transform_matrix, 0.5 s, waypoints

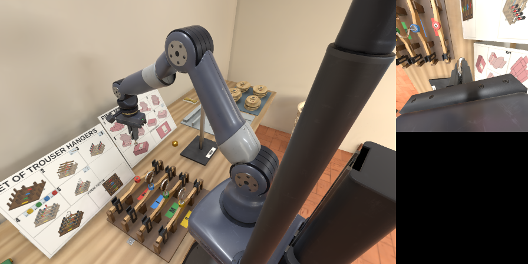R 563 106 236, 1 0 -100, 90 45 1, 5. Base. Camera -87 395 776, 55 -58 -60, -71 -71 4
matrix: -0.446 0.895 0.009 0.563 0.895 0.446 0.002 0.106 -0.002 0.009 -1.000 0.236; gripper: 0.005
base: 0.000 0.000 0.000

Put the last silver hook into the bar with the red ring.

matrix: -0.534 0.845 0.007 0.474 0.845 0.535 -0.001 0.163 -0.004 0.005 -1.000 0.222; gripper: 0.000
